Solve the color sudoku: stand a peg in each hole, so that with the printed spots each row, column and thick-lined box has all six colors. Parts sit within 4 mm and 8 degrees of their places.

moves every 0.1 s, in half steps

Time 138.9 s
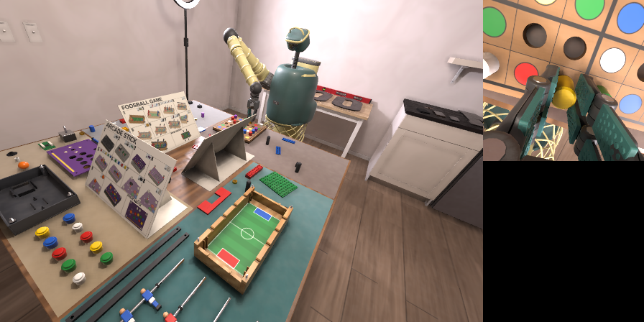C534 R537646623500600500412500547022e480519705

R500516500
R500516500
R500512500
R500506500
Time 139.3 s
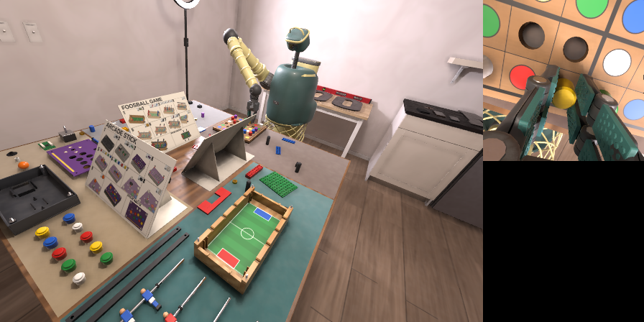C534 R537649623500600500412500547022e480520703

R500502500
hold
hold
R500500500500500500511
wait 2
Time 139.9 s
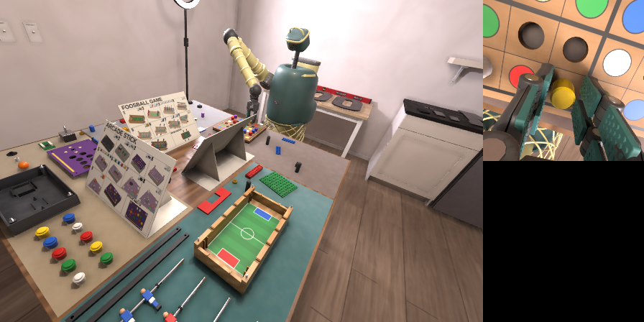C534 R537649623500600500412500547033e480520703

hold
R500490500
R500470500
R494448501500500500523e497484535
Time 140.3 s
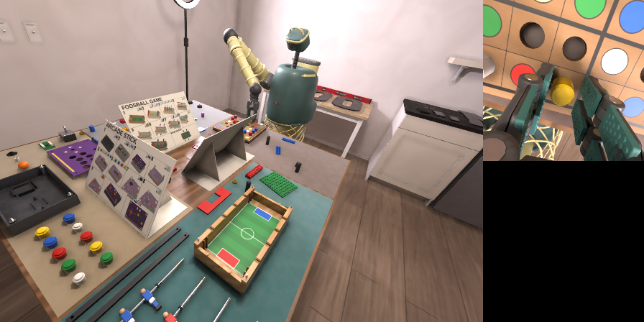C534 R536646624500600500412500547033e480519705

R484430504e491484552
R461428513e483486567
R436440521e473496579
R415460528e465508584
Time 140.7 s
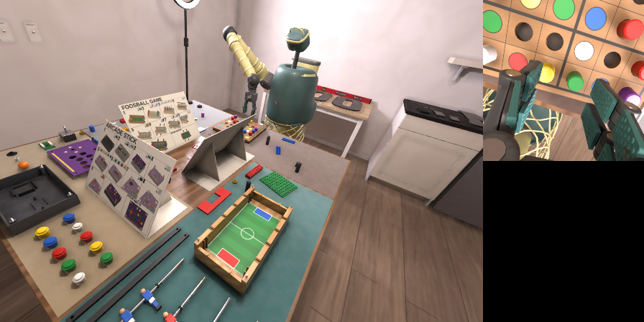C534 R528631626500600500412500547056e477516719

R403478532e463518582
R399490530e464524578
R398496533e468526573
R398500533500500502500e472528571
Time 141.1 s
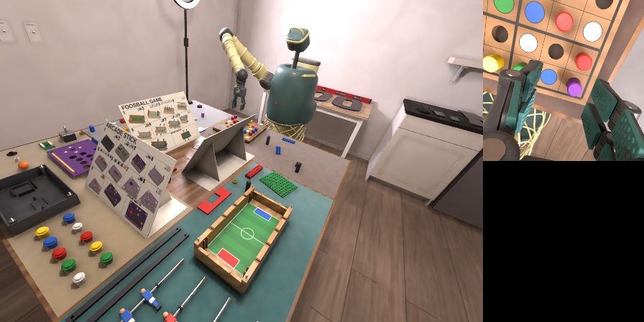C534 R507628633501600500412501547056e469522737

R398500533e475528566
R398502533e477530564
R399502532e478530560
R398500533e481530555
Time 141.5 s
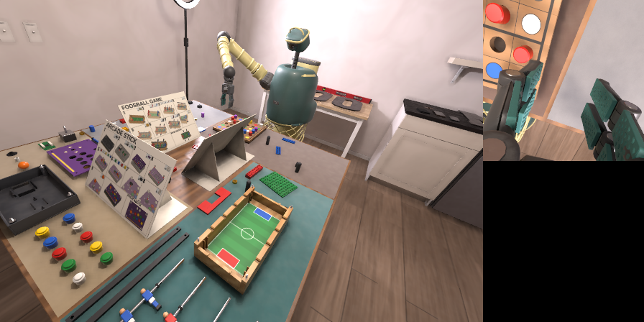C534 R484628641501600500412501547056e463529752

R398500533e485528553
R398500533e487528548
R398502533e488528544
R398502533501502504500e489528540
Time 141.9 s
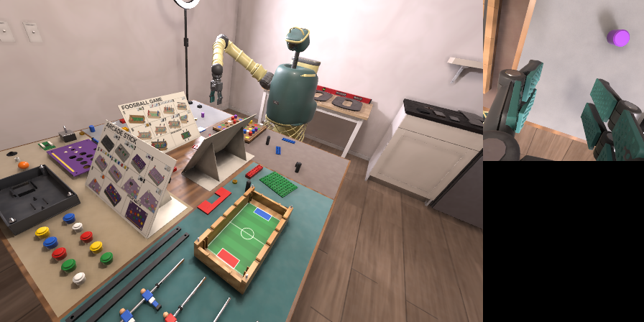C534 R462628648501600500412501547056e460535763

R397502531e491526536
R397500531e492524529
R398500533e491524525
R398500533e493522521
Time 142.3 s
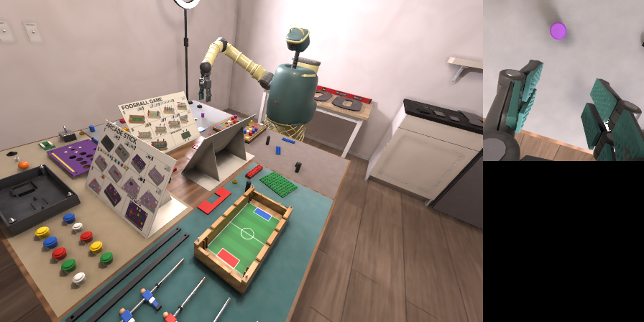C534 R439628655501600500412501547056e458542771

R398500533e492522517
R398500533e493520511
R399502532e493520507
R401510530e490522501
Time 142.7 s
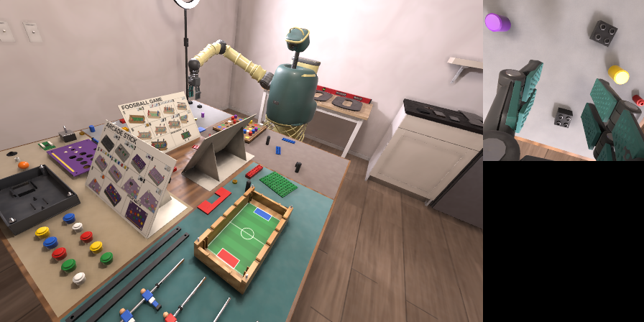C534 R417628663501600500412501547056e456547774

R401520530e489522495
R415532526e489524491
R436542519
R459544512
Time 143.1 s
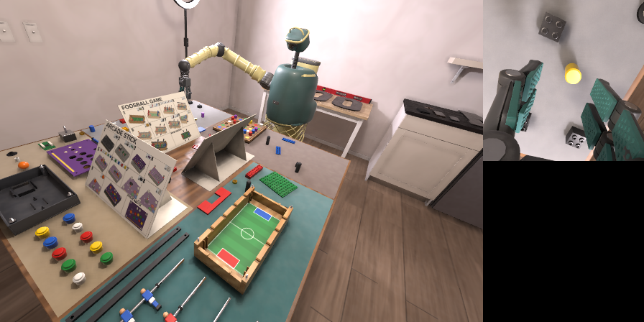C534 R399635669501600500412501547056e453552773

R480536505
R496522501
hold
hold
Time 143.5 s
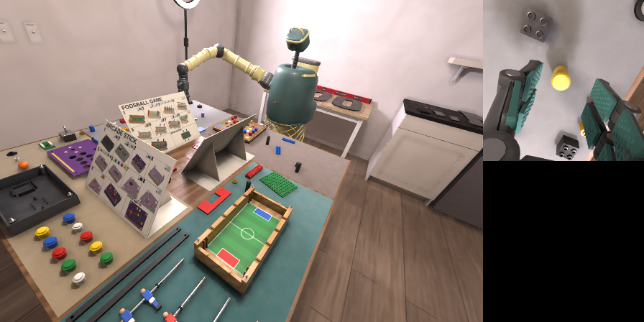C534 R396641670500600500412500547056e453554772

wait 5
R502498498
hold
R502498500
hold
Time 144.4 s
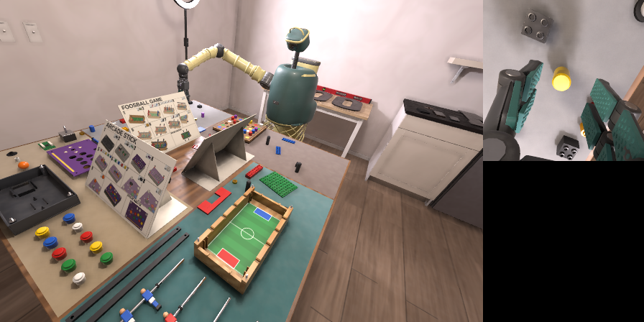C534 R396640670500600500412500547056e453554772

R502500500500500500486
R502510500
R504522499
R504530501
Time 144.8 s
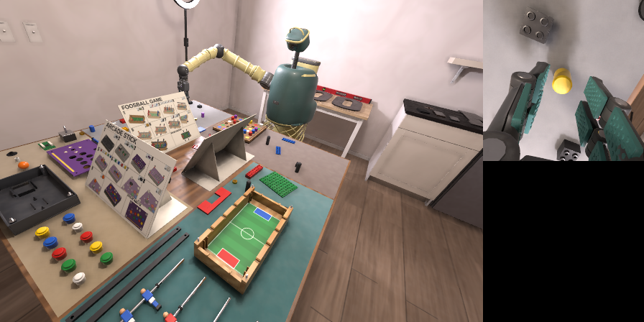C534 R396644670500600500412500547042e452554772

R504534501e494516501
R504534499e494518499
R502528500
R500518500
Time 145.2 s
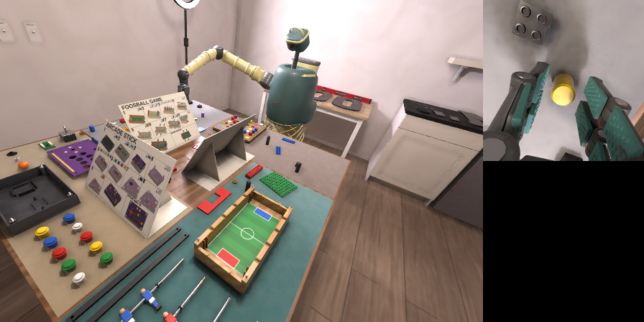C534 R397651670500600500412500547042e451557771

R502510500
hold
hold
R500498500500500500475
